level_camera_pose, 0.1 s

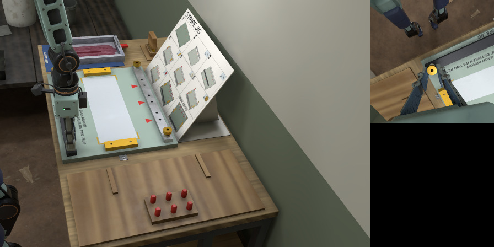R -234 878 952, 2 100 0, -16 0 99, 26. Base. Camera 943, 7 63 77, 99 -12 0
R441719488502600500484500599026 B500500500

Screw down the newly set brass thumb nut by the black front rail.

R440720488501600500535500594000
